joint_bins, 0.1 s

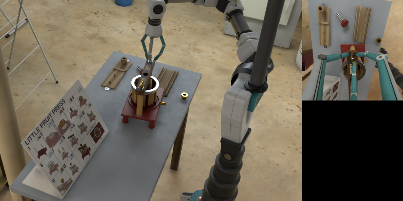R joints 120 46 -109 93 -72 90 57, 537 -190 243, 1 0 -100, -97 22 -1, 30, tips 0 -22 199, 18 10 199, -14 15 199. Torso joints 335. Base. Camera -194 1241 1378, 33 -67 -66, -86 -50 7

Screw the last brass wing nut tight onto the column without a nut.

130 127 129 126 130 131 126 52 128 128 128 129 129 128 125 127 128 128 128 128 128
